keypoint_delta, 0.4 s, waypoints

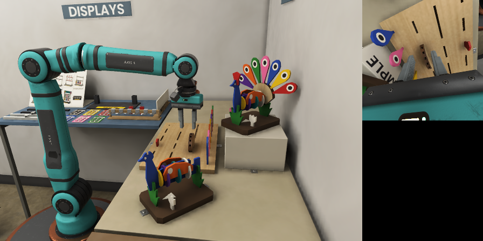R 12 356 908, -1 100 -1, -95 0 31, 37. Camera 1351, -1 35 94, 100 4 0

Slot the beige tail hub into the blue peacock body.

R514562551503499510499500494
